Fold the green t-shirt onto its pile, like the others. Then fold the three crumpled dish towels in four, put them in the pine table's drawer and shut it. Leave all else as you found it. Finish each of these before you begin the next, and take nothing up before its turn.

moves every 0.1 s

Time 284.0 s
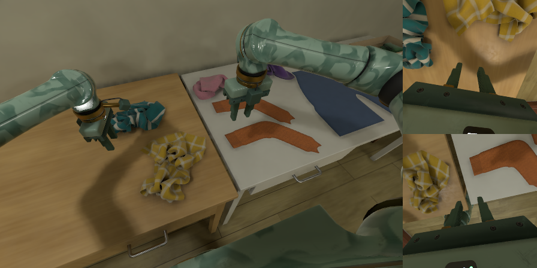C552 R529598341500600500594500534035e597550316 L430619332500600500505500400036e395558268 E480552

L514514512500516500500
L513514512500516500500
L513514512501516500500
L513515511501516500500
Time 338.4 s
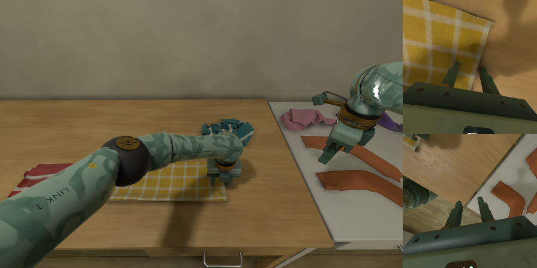C545 R585598323500600500565500576036e628549265 L519653333498600500600502499048e464567298 E500545

L498503500500500500493
L496504500500500500486
L496504500
L495504500500500500493
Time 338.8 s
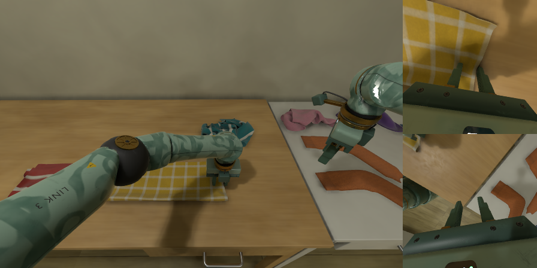C545 R585598323500600500565500576036e628549265 L518652333498600500600502499033e463567298 E500545

L494504500
L494504500500500500494
L494504500
L494504500499500501493
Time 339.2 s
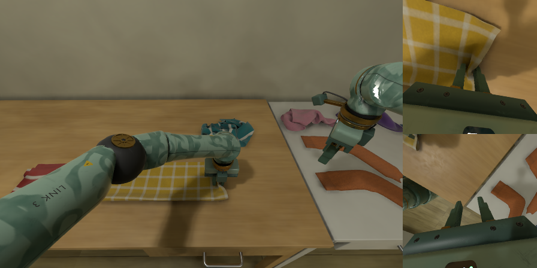C545 R585598323500600500565500576036e628549265 L517652333497600501600503499020e461567299 E500545

L494504499
L495504499500499501495
L494504500500499502500
L493504500500500502495
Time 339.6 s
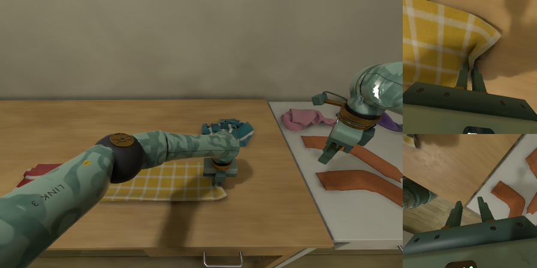C545 R585598323500600500565500576036e628549265 L515652333496600500600504500011e461567299 E500545

L493504499500500502495
L493504499500500501500
hold
hold
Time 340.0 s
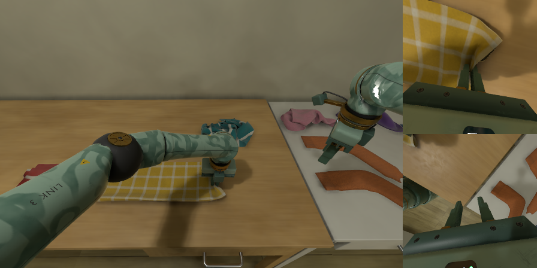C545 R585598323500600500565500576036e628549265 L513652333494600500600506500006e460566300 E500545

hold
hold
L497495500500500498500
L496486500500500495500e482486510
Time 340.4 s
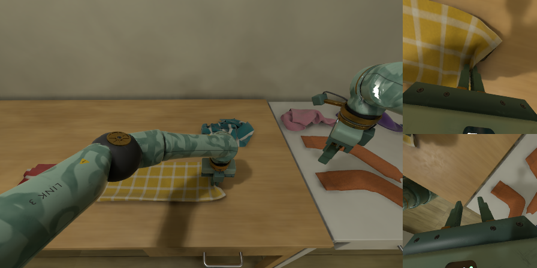C545 R585598323500600500565500576036e628549265 L513652333495600500600505499006e458566300 E500545

L496479500500500494500
L497477499500500494500
L498477499500500494500
L498479500499500495500
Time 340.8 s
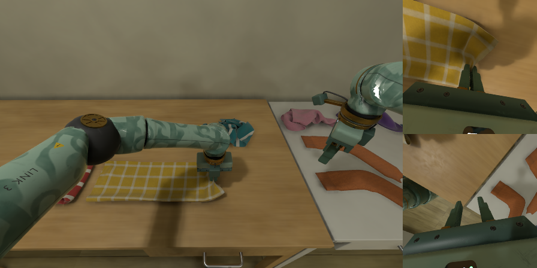C545 R585598323500600500565500576036e628549265 L512643333504600501600496499004e449558304 E500545

L498487500499500497500
hold
L500499499
hold
hold
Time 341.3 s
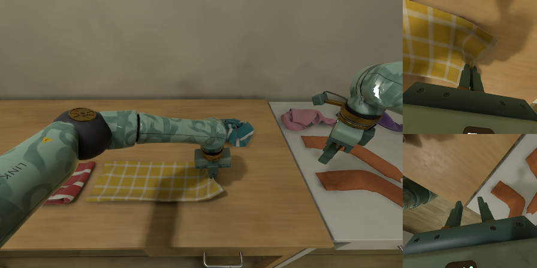C545 R585598323500600500565500576036e628549265 L511639333507600500600493499004e446557305 E500545

hold
L493491500500500494500
L486483500500500489500
L480479500500500487500
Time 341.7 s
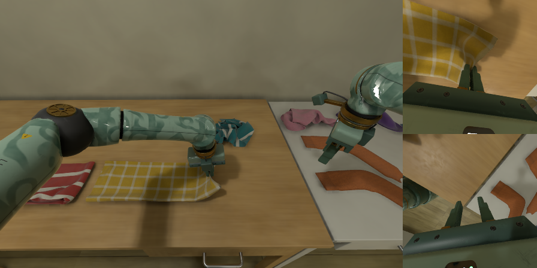C545 R585598323500600500565500576036e628549265 L508635333517599500599483499004e438555305 E500545

L479480499500500487500
L477483499500500487500
L475485500500500488500
L473488499500500488500
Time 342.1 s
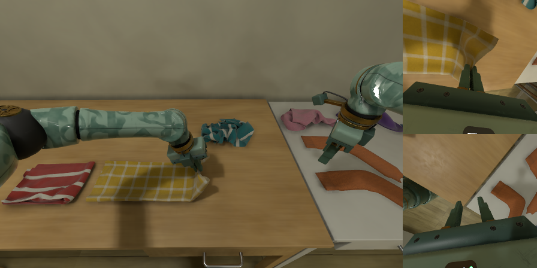C545 R585598323500600500565500576036e628549265 L498628333534594501594466499004e418554303 E500545

L471490499499500488500
L468491499499500489500
L466491499500500489500
L463492499500500489500
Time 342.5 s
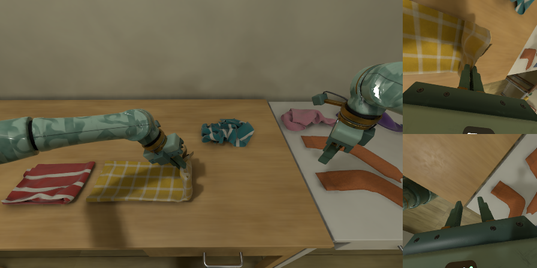C545 R585598323500600500565500576036e628549265 L484624333550587500587450500004e400556295 E500545

L459493499500500489500
L457494499500500490500
L455495499500500490500
L454496499499501490500
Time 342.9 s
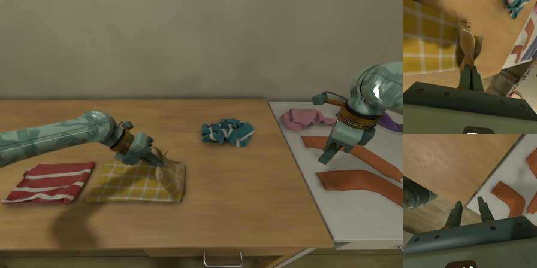C545 R585598323500600500565500576036e628549265 L465621333562578500578438500004e385559282 E500545

L457497499499501492500
L473498500500500495500
hold
hold
